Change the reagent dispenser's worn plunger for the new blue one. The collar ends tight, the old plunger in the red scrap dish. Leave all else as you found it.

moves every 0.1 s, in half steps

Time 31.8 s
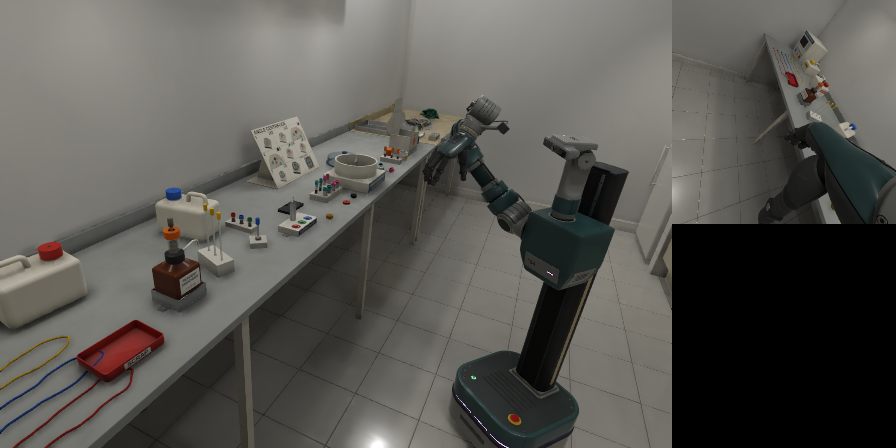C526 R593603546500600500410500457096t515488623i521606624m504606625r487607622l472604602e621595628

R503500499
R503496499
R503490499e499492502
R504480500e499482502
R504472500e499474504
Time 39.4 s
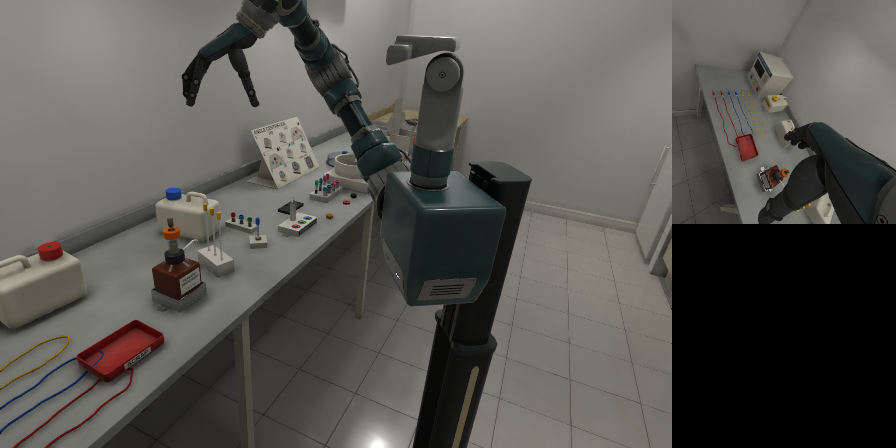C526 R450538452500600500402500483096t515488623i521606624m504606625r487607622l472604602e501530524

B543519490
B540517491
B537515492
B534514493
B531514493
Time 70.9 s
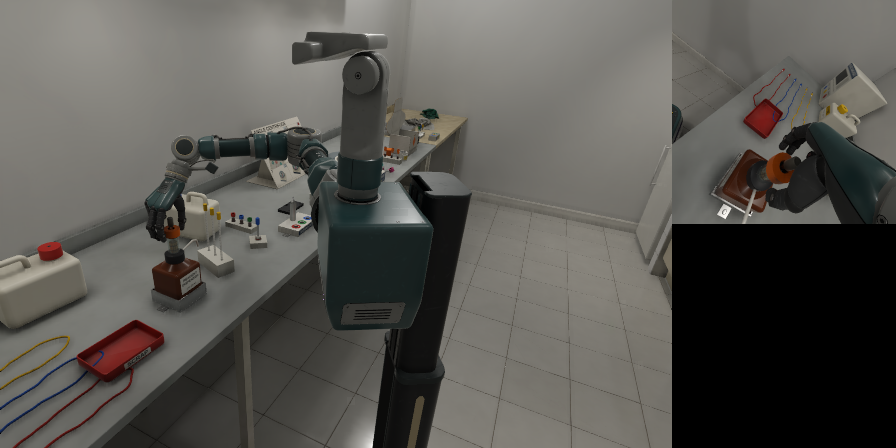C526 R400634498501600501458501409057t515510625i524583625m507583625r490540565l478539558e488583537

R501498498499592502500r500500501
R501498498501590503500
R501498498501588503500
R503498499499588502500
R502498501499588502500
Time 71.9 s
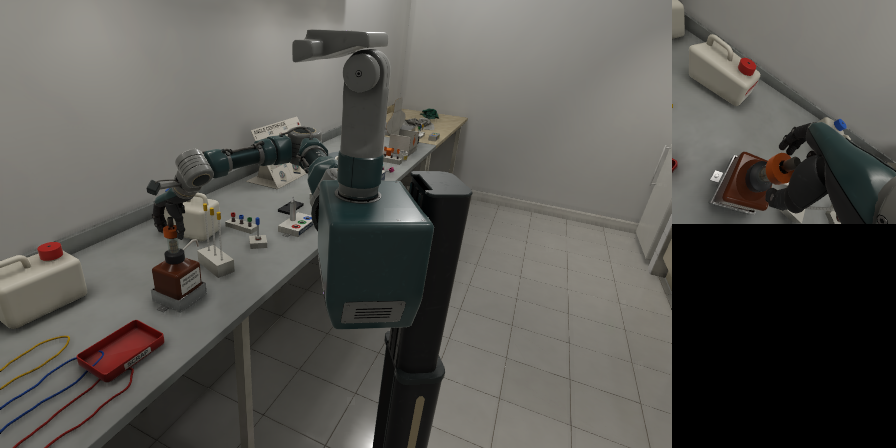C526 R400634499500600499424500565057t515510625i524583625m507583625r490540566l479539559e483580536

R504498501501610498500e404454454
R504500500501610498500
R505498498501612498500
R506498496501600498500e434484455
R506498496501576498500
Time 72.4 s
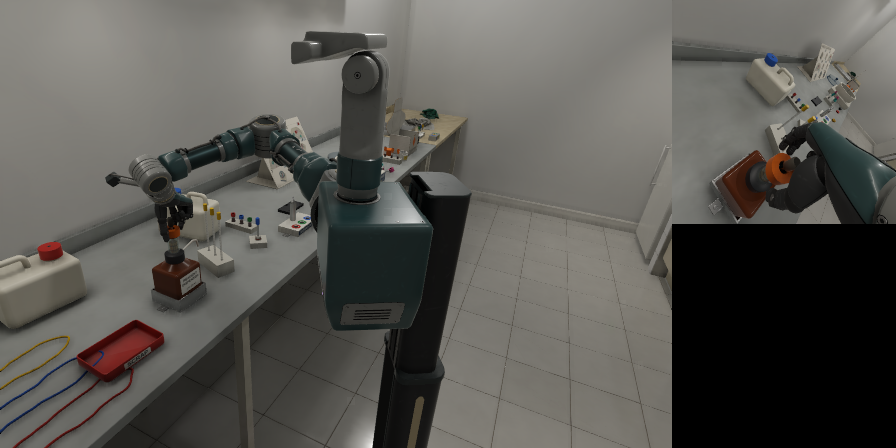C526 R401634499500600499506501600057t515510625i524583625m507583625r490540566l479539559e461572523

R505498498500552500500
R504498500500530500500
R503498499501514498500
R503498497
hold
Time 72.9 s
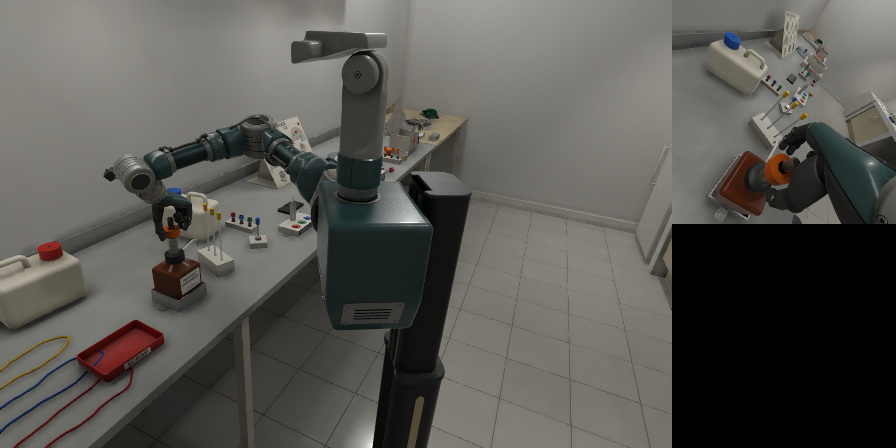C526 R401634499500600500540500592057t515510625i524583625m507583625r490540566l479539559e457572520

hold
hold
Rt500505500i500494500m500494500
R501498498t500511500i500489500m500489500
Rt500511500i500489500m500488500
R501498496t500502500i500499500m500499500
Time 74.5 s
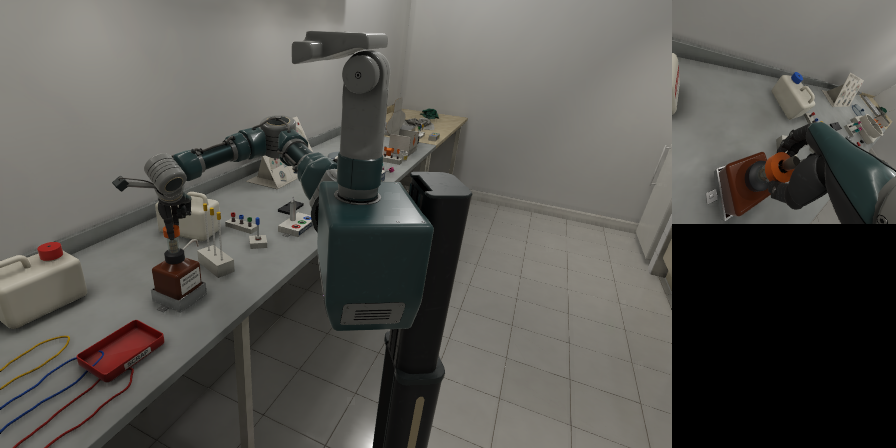C526 R401634499501600500473501596035t515520624i524570625m506570624r490540559l479540553e469574528

R498498499500394500500
R499498497500394500500t501517496r500501499l500501499
R499498497499394502500
R499500497499396502500t500516497m500496499r500501499l500501499
R500500496499402502500t500515497r499501499
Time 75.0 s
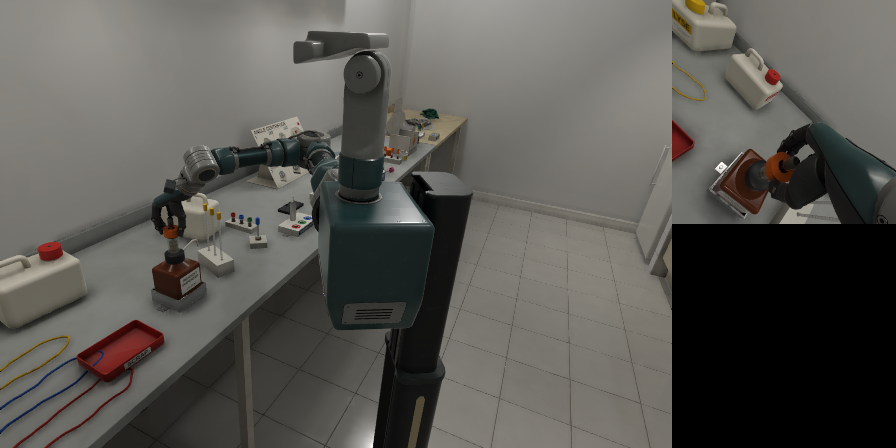C526 R400634499501600500405501531035t515521624i523571625m506570624r490542557l478541551e492585538

R498498495497408501500i499494498r499501499
R498500495498412499500t501515497
R500500496500412500500
R500498496500412500500t501518496i500494499m500495499r500501500
R500500494498412499500i500493499
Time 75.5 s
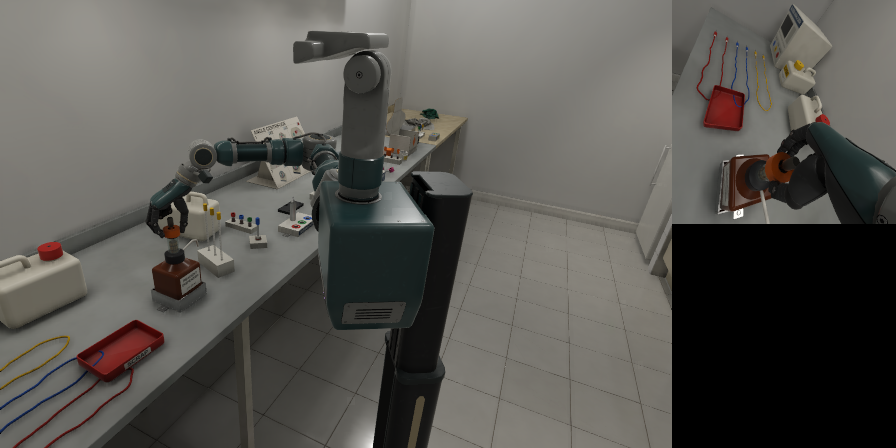C526 R400634499501600501414501450035t515520624i523571625m506570624r490543556l478542551e496587539

R502500494498412499500
R502500494500406500500e440474483
R503500493500398500500
R503500493501394498500
R505500491501392498500e406470459
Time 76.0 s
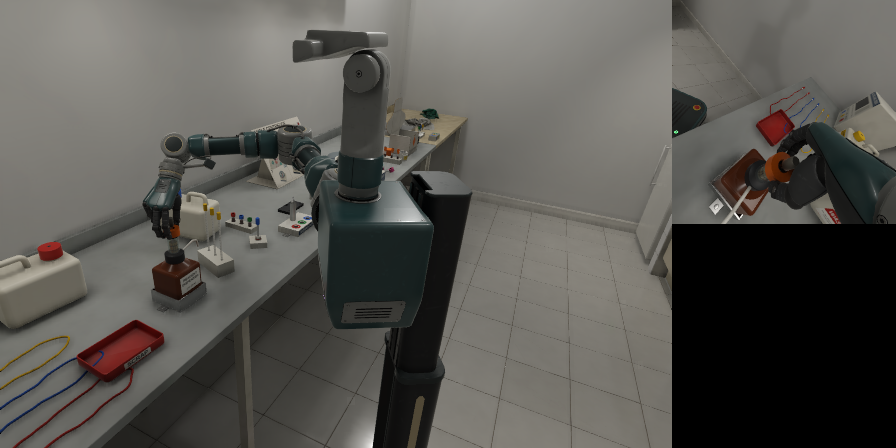C526 R400633498499600500485500401035t515521624i524571625m507570624r490543556l478542551e479580534

R507500492501392498500e407472453
R508500495501394496500t500516497i499494499m500496499e411480448
R508500495501394496500e418488447
R508500497501394496500e429486446
R508500497501410496500
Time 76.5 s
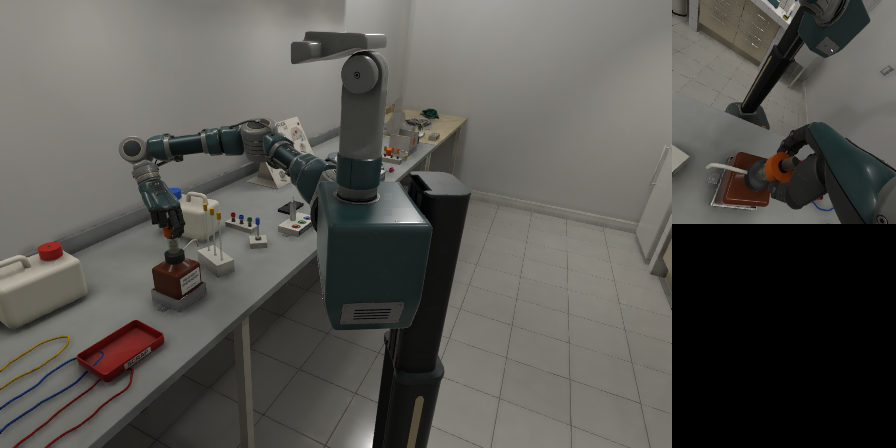C526 R400633498499600499580500440035t515520624i523571625m507570624r490543556l478542551e458575522

R508500497503430497500
R507496498503458499500
R505490498
R505484498e494490493
R506478496
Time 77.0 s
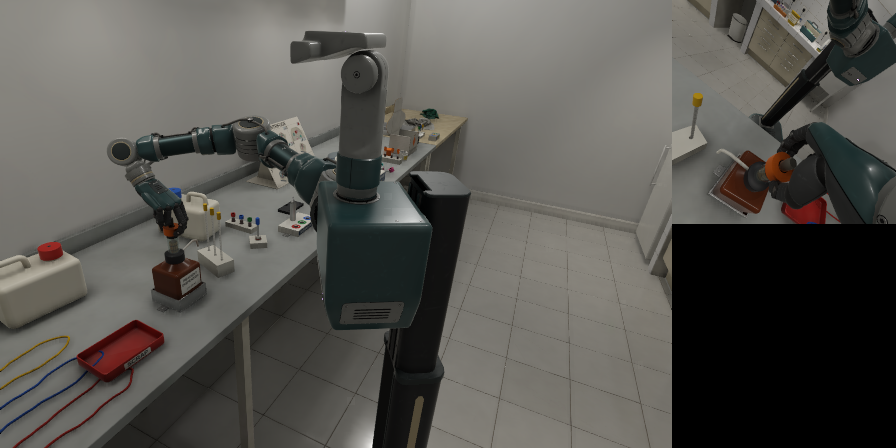C526 R401631498499600499592500461035t515521624i524571625m507570625r490543556l478542551e454573518

R506480496
R503486499t501514497
hold
Rt501513497
Ri499494499
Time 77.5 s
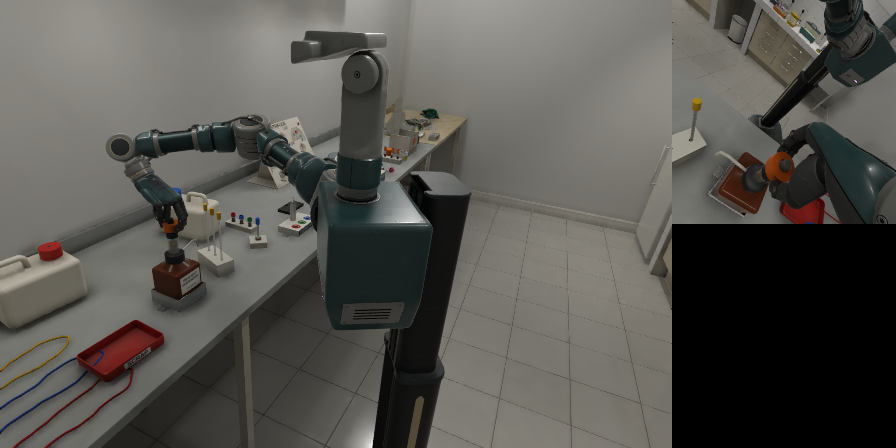C526 R401629498500600500592500461035t515521624i524571625m507571625r490543556l478542551e454572518

hold
Rt501515497i499493498
Ri499492498m499494498
Rt502516497
Rm500493498
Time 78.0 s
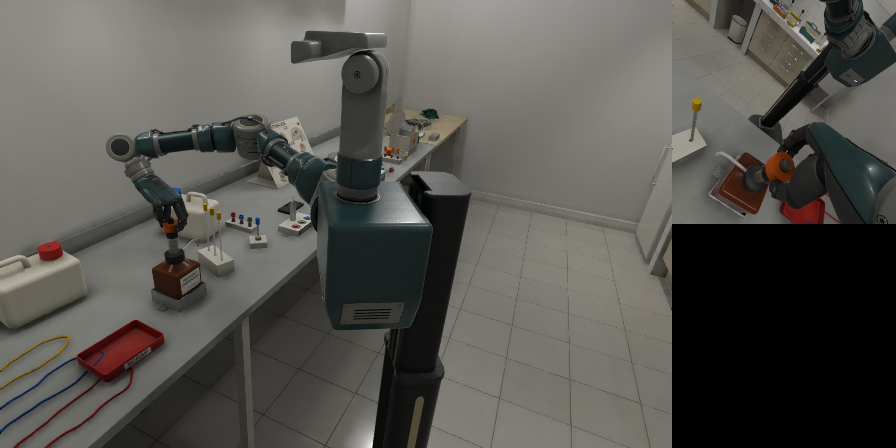C526 R401629498500600500592500461035t515521624i523571625m506571625r490543556l478542551e454572518

hold
R503490497t501516496
R503478497
R503458497e500478494
R504442500e502456488
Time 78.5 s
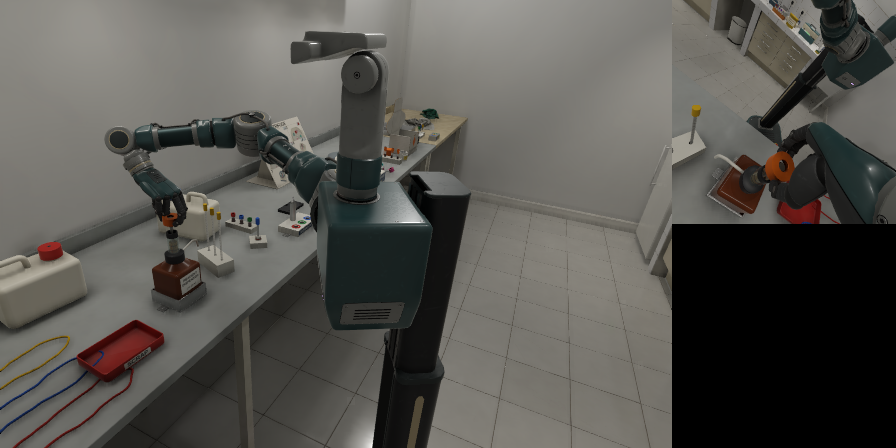C526 R401625498500600500592500461035t515521624i523572625m507571625r490543556l478542551e454570517

R514438501500516500500e514462501
R528448505500538500500e536482525
R541478510500558500500e557506546
R549510513500572500500e573534561
R551532511500578500500e590554565
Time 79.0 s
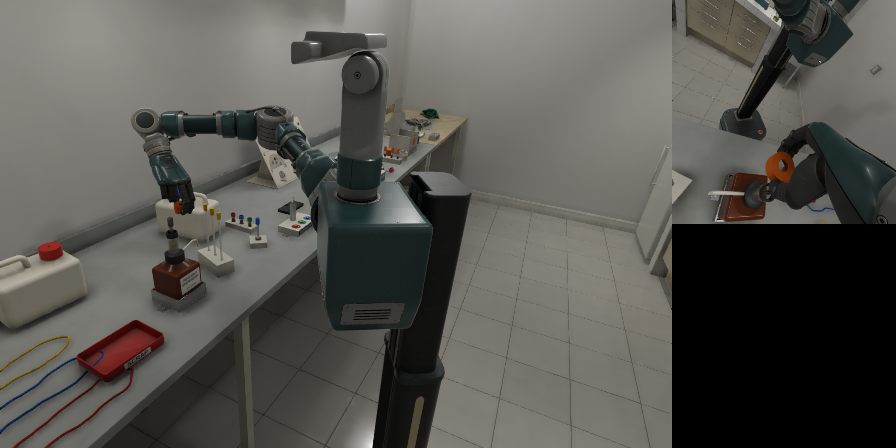C526 R408616500500600500570500429035t515521624i523572625m507571625r490543556l478542551e467567526

R553544512500580500500
R554558510500580500500
R551570511499578502500
R551586513499576502500
R551600513500576500500
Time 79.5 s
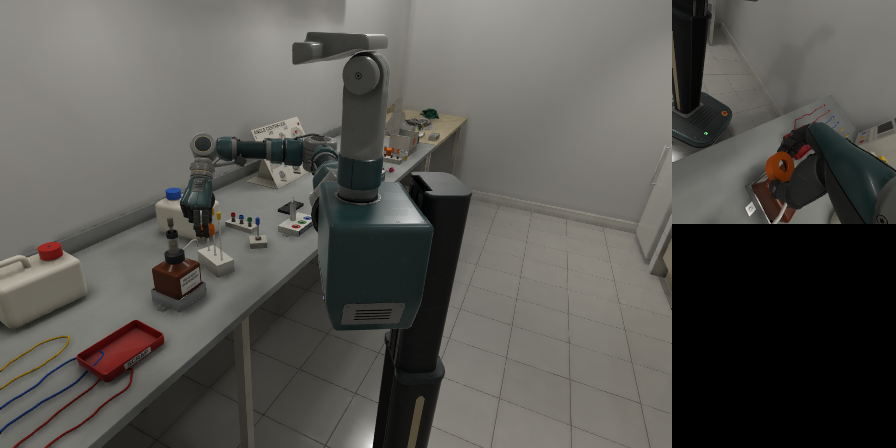C526 R423637504500600500496500400035t515522624i523572625m507571625r490543556l478542551e497588539

R548608510500570500500
R544610509499564502500
R543612510499562502500
R542612512500562500500
R539610511500556500500
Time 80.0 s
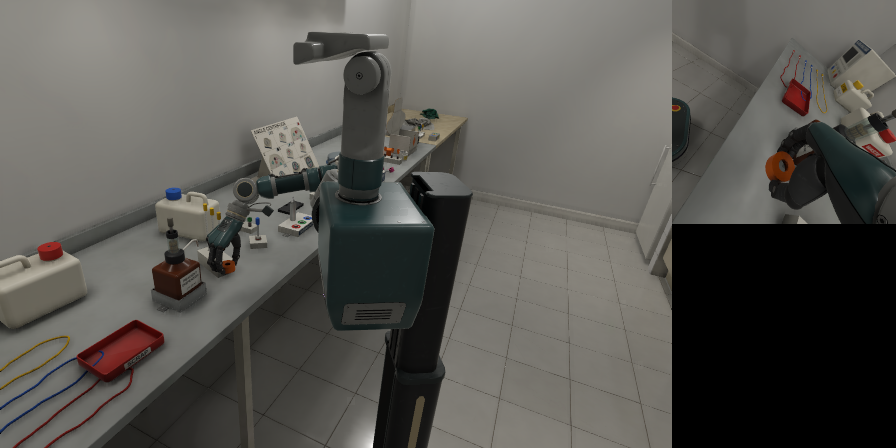C526 R435668508501600500439500421035t515522624i523572625m507571625r490543556l478542551e523601538

R534604507501550503500e542494493
R523582502501534503500e510476502
R511556500e484476507
R502534501500504500500e478484507
R498518499e483492504
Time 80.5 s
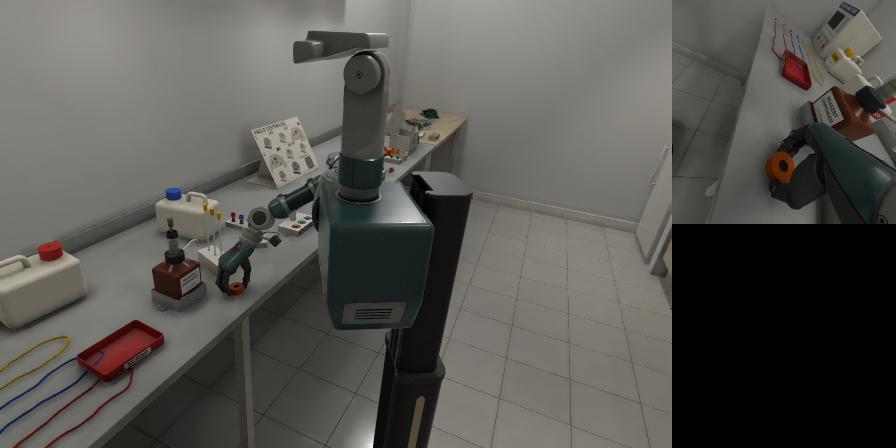C526 R439685509500600499424500435035t515521624i523571625m507570625r490543556l478542551e525596538

R501508498e490494503
hold
R501506498
hold
Rt500514497i499494499m500494498
R501504498502498501500t500506499i500497499m500498499
Rt500499500i500501500m500501500e497496501
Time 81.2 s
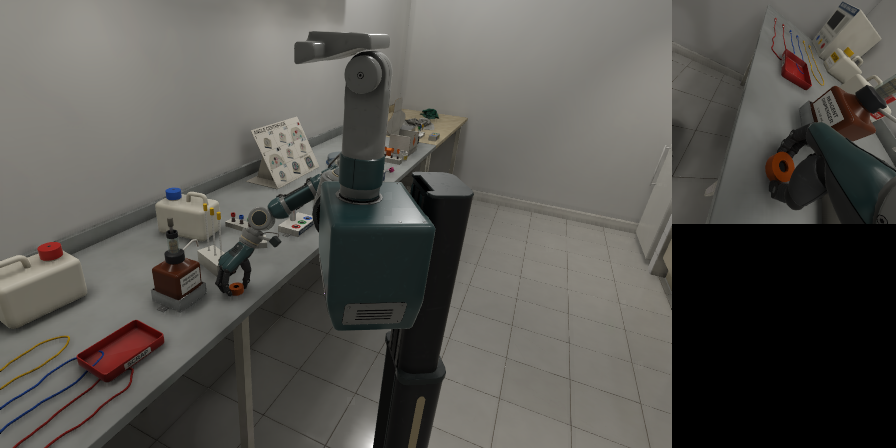C526 R439685509500600500424500435035t515521624i523571625m507570625r490543556l478542551e524595538

R501502498500498500500t500499500m500501500
R501500498t500498500i500502500m500501500e495490502
R501490498t500498500i500503500m500502500
R501478496t500495500i500505500m500505500
R500450496500500500500t500495500i500505500m500507500r500500503l500499501
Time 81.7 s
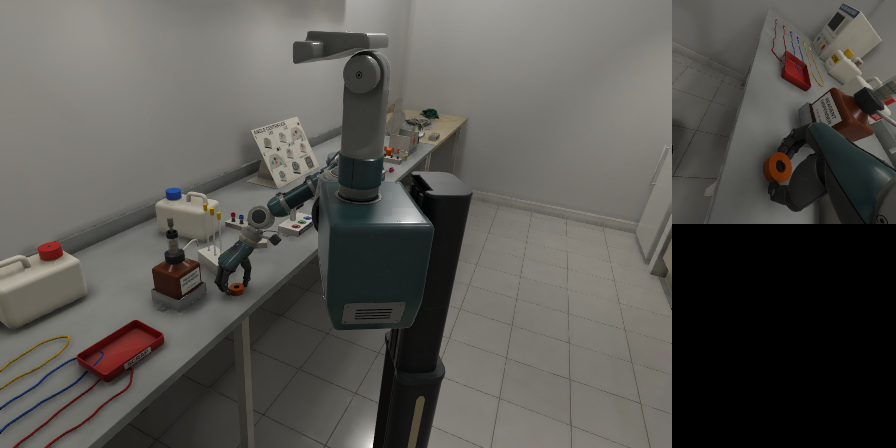C526 R438683509500600500425500434042t515517624i523575625m507574625r490543556l478542551e524593539

R499422497r500498506l501498505
R496400499497504497500i500502500r500499504l500499504
R494388498495506496500r500498505l501499506
R490382498495508496500e519502495
R487382499494508493500r500498503l501499504e507504498
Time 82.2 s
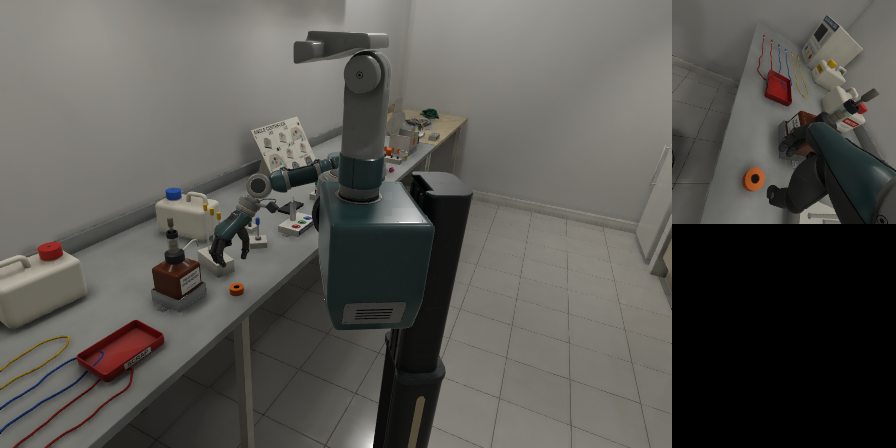C526 R438659509502600498423500437050t515514624i524579625m507579625r490541563l478539557e532592537

R480382501488514491500i500501501r500500502l500500502e490502503
R471386502484522487500r500500502e476494508
R460400504474532484500e460494510
R449418504466540482500
R444440506462546483500
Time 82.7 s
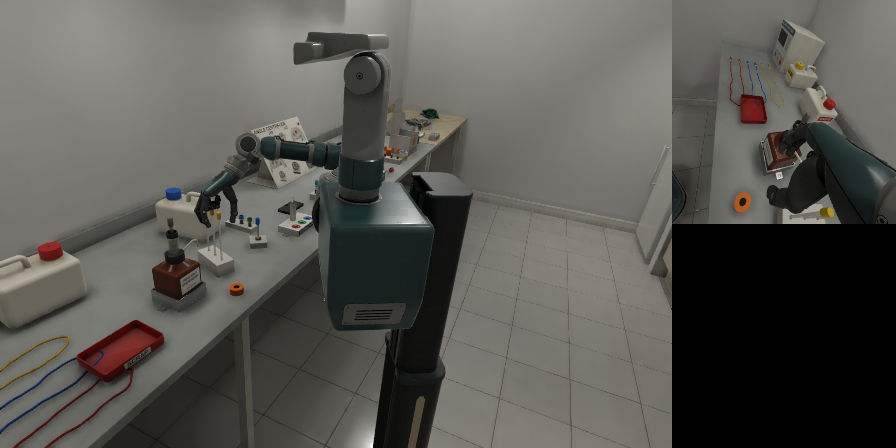C526 R430629509510597479411500454051t515514624i524580626m507579625r490540566l478539560e525591539

R446464507458546486500
R450482506457546490500
R450492506457548494500
R453496505458548499500
R455496504459546501500
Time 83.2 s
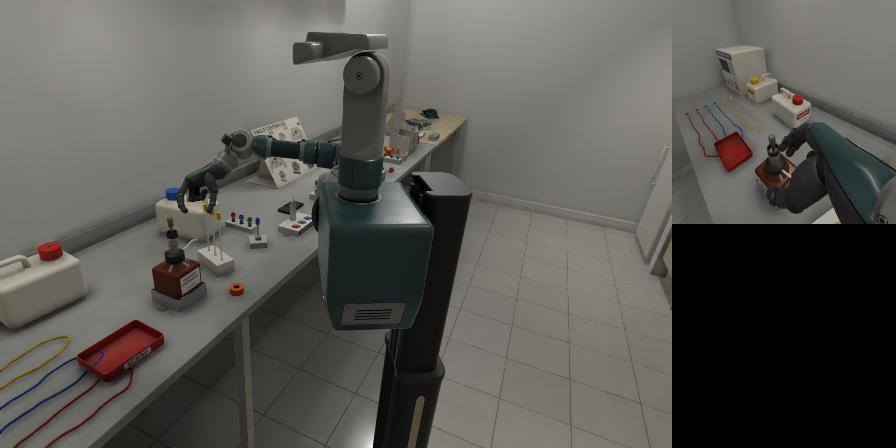C526 R414621510499577437400500501051t515514624i524580626m507580625r490540566l478539560e520590539

R460496504462540504500
R467498502468534505500
R478498502479526505500
R487498499488516504500e503508499
R494500498494508504500e503510499
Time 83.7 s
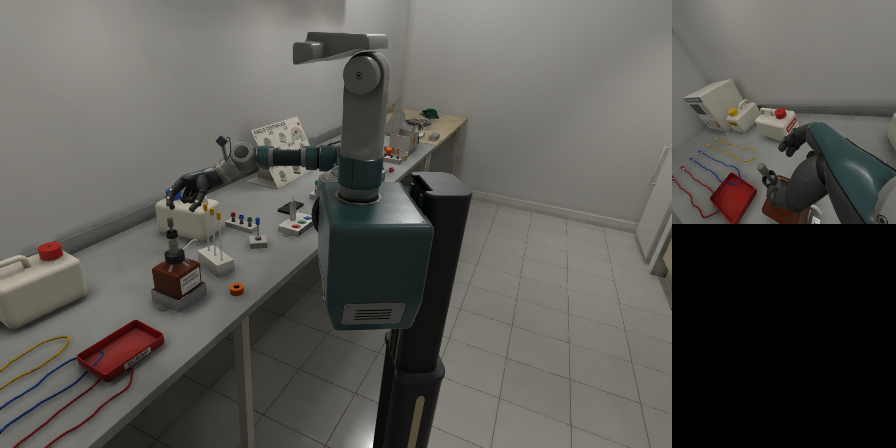C526 R405620511477558422404501529051t515514624i524580626m507580625r490540566l478539560e521591539

hold
R501498496500500500500
hold
hold
R500502494t500502501i500498500m500499501
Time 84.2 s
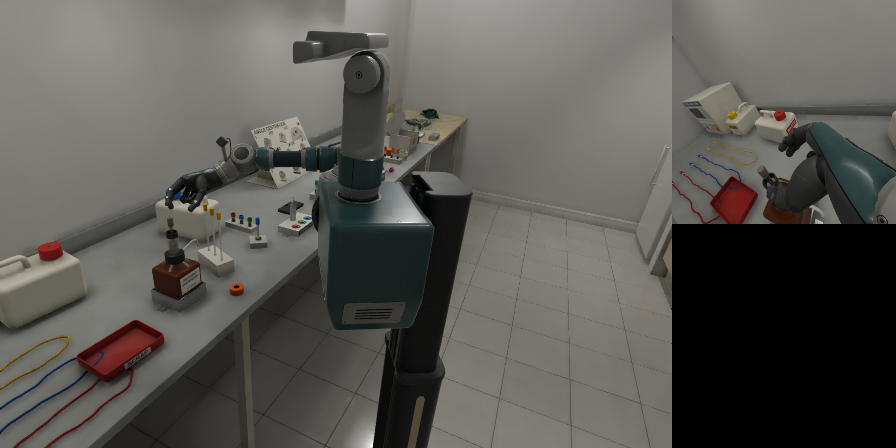C526 R404620511475557422405500530051t515514624i524580626m507580625r490540566l478539560e521591539

R498504489t500505501i500495500m500496501
R495510479t500505500i500495499m500495500
R493514474t500505500i500494500m500494500
R492518471t500504500i500495500m500494500
R492518471t500504500i500495500m500495500
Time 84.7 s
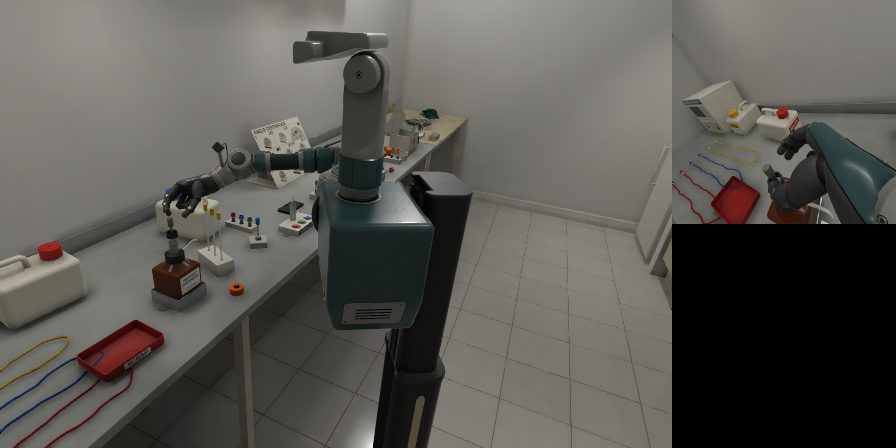C526 R402623506475557422405500530037t515520625i524572626m507572626r490540566l478539560e519590539

R492516471t500504500i500494500m500494500
R491516473t500504500i500495500m500495500
R494514476t500505500i500495500m500495500
R497510480t500505500i500494500m500494500
R498506484t499505500i500494500m500494500
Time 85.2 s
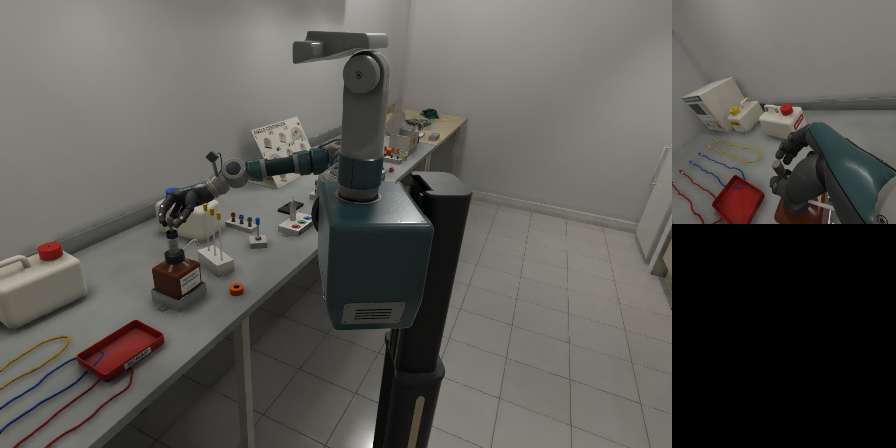C526 R400628500475557422405500530022t516527625i524564626m507564626r490540566l478539560e516590540

R500504489t499505500i500494500m500494500
Rt500505500i500494500m500494500
Rt500505500i500494500m500494500
Rt500505500i500494500m500494500
R501498498t500506500i500494500m500494500
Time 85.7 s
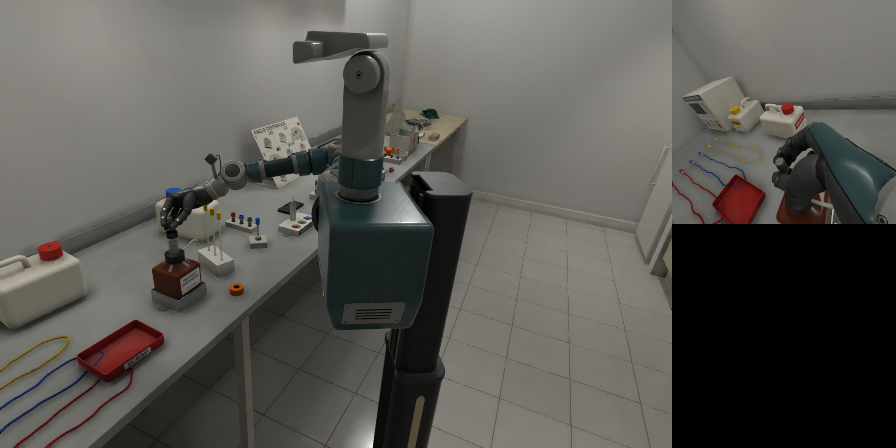C526 R399629499475557422405500530007t515533625i524554626m507555626r490540566l478539560e515589540

Rt500505498i499498499m499497498r500500499
Rt501510496i499497497m499496496r500500497l501500498
Rt501515494i498494496m499496496
Ri499496497r500500497l501500497
Rt500510497m500494498r500500497
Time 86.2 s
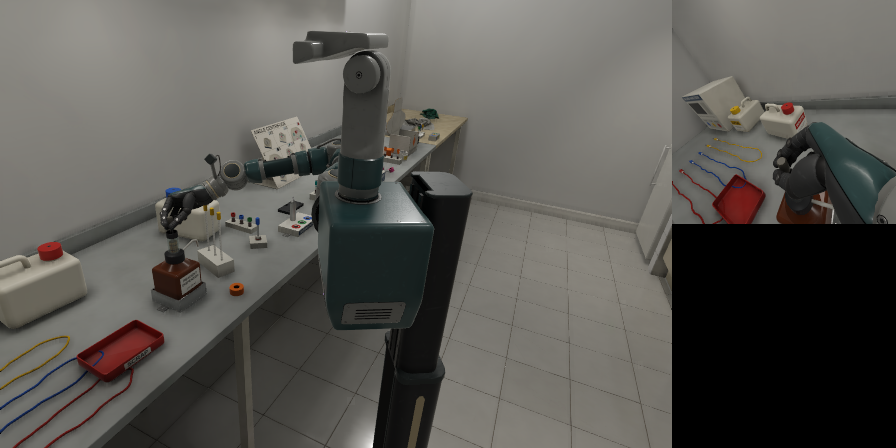C526 R399629498476557422405500530001t516536623i523551624m506554625r490540563l479539557e515589540

R503496499t500511497m500493498r500500497l501500497
R503488499t500509498m500494498r500500497
R503478499t500508498i500499500m499495498r500501497l500500498
R501462498t501509497r500501497l500500498
R501446498t501510497i500498500m499494497l500501498
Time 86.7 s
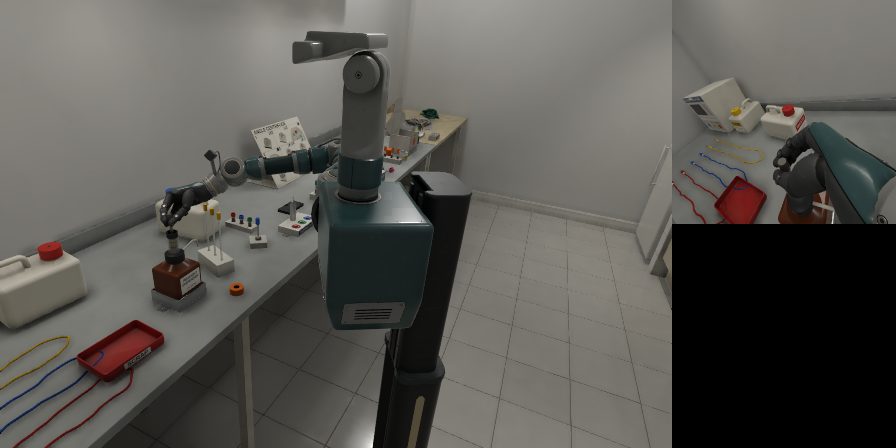C526 R399625498475557422405500530001t515536624i523551625m506553626r490541558l479539554e515589540

R503438499t501512496i499497499m500493496r500501498l500501498
R503434499
R500432494503500499500i499496499m500493497r500501499l500501499
R498436482508500497500t501505498m499497499r499501499
R493456452523502492500t501504499i500497499r499501499l500501499
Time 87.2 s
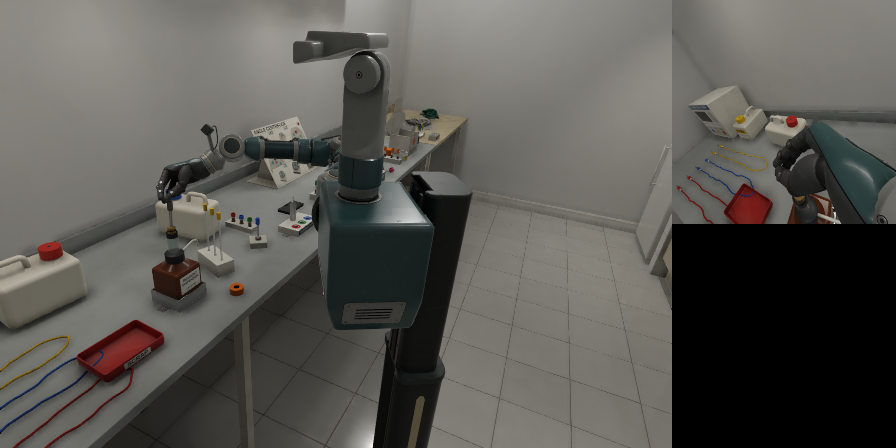C526 R399608498476560424405500530000t515541622i523550625m506550624r490542556l478541551e515587540

R485478423539504487500t501506498i499496498r500501499
R478500408547506484500t501508498m500497499
R476518407550508483500t501508497r500501500
R477532410550508483500
R477542410548508482500t501508497i499495498m500496498e368494464
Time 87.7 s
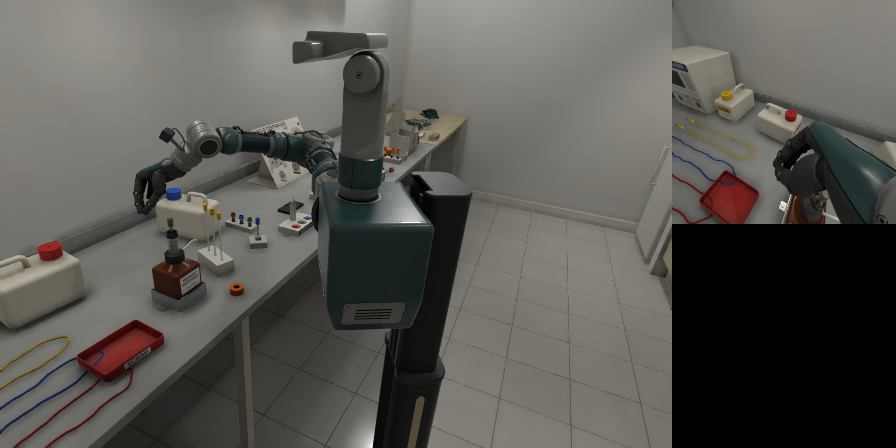C526 R394611476484588456407501536000t515542623i523550625m506549624r490543556l478542551e489585538

R478556408548508482500t500500501i500499500m500499500r500501499l500501499e359492447
R480568408548506482500t500499501m500501500r500500501l501500501e361494433
R482578414546506481500m500499500r500499503l501499502
R483586418541506482500t500502500i500498500m500499500r500498504l501499503
R485594423539506483500l500499503
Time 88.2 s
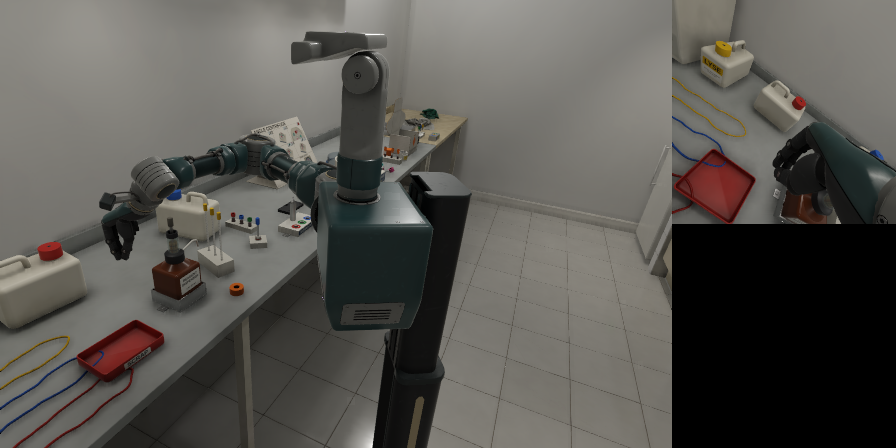C526 R388630455499600497409500542000t515540624i523550625m506550625r490542558l479541553e452585517

R491564451526504489500t500502499
R498522482t500503499r500500501
hold
hold
hold
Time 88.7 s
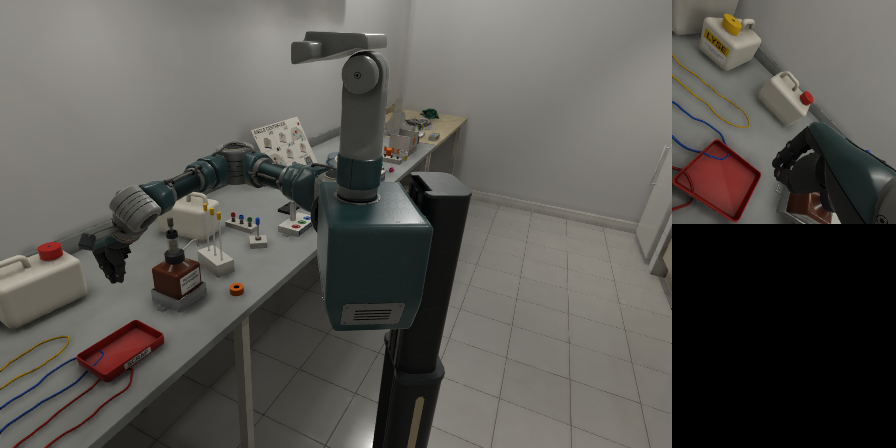C526 R387639450504600508410500544000t515541624i524550626m506550625r490542560l478540555e444587509

hold
R504484501t500502499
R506462511495498502500t500494501i501509502m500508501r500499502l501500501
R510434525489496506500t500482501i501520501m501520502r500500502l501498503
R514414542482494508500t500475501i500526500m500523501r500500502
